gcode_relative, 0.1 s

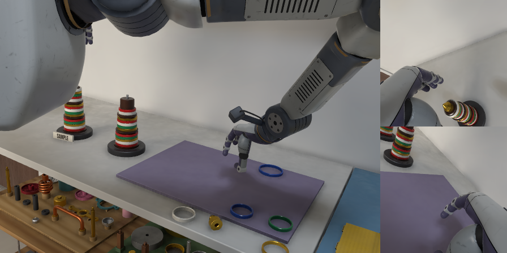R 406 -388 106, 13 27 -95, 92 32 22, 80, tips 16 14 108, 21 87 126, 4 131 118, -15 128 112, -33 115 94. L 640 110 338, 0 0 -100, -100 0 0, 96, tips 15 12 123, 21 -106 124, 4 -106 125, -13 -107 122, -28 -104 102. Base. Camera -427 -375 468, 94 11 -32, 14 -99 7

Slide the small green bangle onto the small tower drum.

T1 G91 G1 X-14.1 Y-17.4 Z-8.3 A0.6 B0.0 C1.1 S79.7
